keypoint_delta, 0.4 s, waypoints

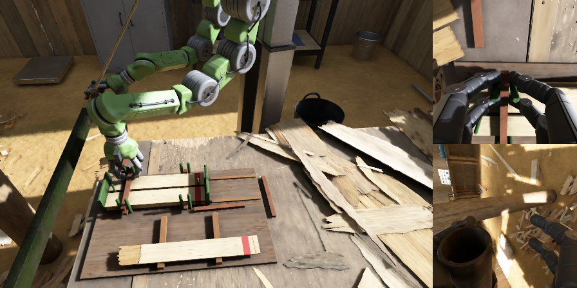R -493 620 901, -82 50 -30, 47 87 17, 73, tips 18 -46 147, 18 42 146, -18 42 146, -18 -45 146. L -284 658 556, 0 100 0, 100 0 7, 7, tips 18 11 146, 18 -12 146, -18 -12 146, -18 11 146. Base. Camera 1438, 0 69 72, 100 0 0

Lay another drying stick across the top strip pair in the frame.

R500505499502506504499497503t500501500i500500500m500500500r500502500 L500500501504500499495500497t500502500i500499500m500498500r500502500 B499500500
